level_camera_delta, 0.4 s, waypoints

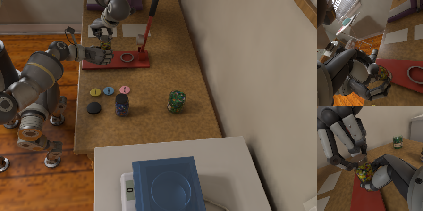R -157 736 839, 32 52 79, 93 -2 -36, 37, tips 15 12 105, 18 62 105, 3 62 105, -10 58 102, -24 71 92. L -159 674 843, 0 100 0, 81 0 -59, 31, tips 17 -16 105, 19 -60 105, 5 -58 105, -9 -36 47, -18 -35 43. Camera 835, 7 79 61, 100 -9 0

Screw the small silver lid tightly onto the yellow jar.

R499499499500499500486t500538487i499479494m501489497r500496499l500500500 L500502500500501500503t500501500i500498500m500498500r500501500l500500500
